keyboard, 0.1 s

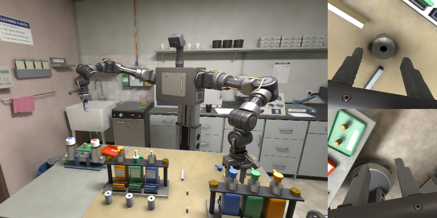R -577 300 1152, 1 100 0, -60 1 80, 38. L 312 488 608, 0 100 -1, -98 0 -18, 58. Base. Camera 553, 0 25 97, 100 0 0

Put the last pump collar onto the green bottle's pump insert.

L> d1 f10 s3
